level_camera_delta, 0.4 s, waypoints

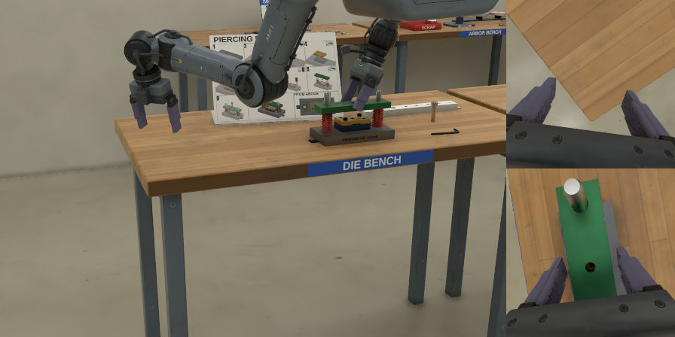R 285 459 1919, -41 90 -13, -31 0 95, 72. L -245 450 1664, 12 97 22, 89 -1 -45, 94. Base. Camera 566, 0 32 95, 100 1 0

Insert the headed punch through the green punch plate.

R515465506500506500500 B500500500
